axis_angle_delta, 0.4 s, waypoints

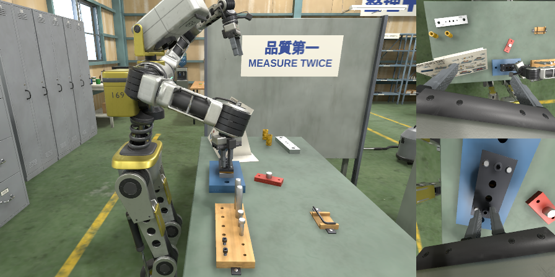R 329 -46 89, 1 -1 -100, 91 42 1, 18. L 395 210 519, 28 -9 -96, -30 -96 0, 110. Base. Camera 232 -1042 509, 2 95 -30, 100 -2 0

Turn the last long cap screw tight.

right position: 0.0 0.0 0.1; rotation: 0.00 0.01 1.00 49.9
left position: 0.0 0.0 0.0
base: 0.0 0.0 0.0
